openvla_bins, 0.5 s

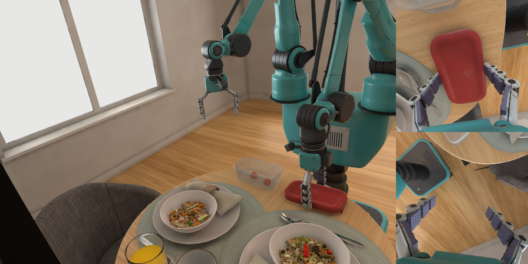R 87 -63 1093, 14 90 41, -99 15 0, 116. L 354 192 840, 18 91 37, 65 -39 65, 97. Camera 1328, -14 -90 -41

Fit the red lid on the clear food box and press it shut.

128 128 128 128 128 128 255 126 116 122 128 128 128 202
